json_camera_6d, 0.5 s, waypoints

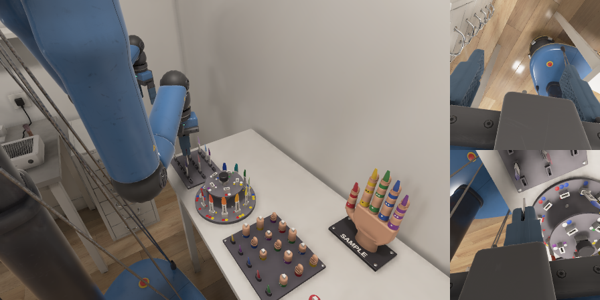R -127 1 844, 5 81 58, 96 -21 21, 2. L -346 -229 1149, 5 81 58, 76 35 -55, 94. Base. Camera 634, -5 -81 -58
{"right": {"position": [-0.127, 0.001, 0.844], "rotation": [-0.288, -0.546, 0.787, 0.956, -0.207, 0.206], "gripper": 0.002}, "left": {"position": [-0.346, -0.229, 1.149], "rotation": [0.650, -0.467, 0.599, 0.758, 0.346, -0.552], "gripper": 0.094}, "base": [0.000, 0.000, 0.000]}

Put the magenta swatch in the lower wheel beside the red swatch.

{"right": {"position": [-0.082, 0.096, 0.817], "rotation": [0.005, -0.579, 0.816, 0.999, -0.039, -0.034], "gripper": 0.000}, "left": {"position": [-0.346, -0.229, 1.148], "rotation": [0.650, -0.468, 0.599, 0.758, 0.348, -0.551], "gripper": 0.094}, "base": [0.000, 0.000, 0.000]}
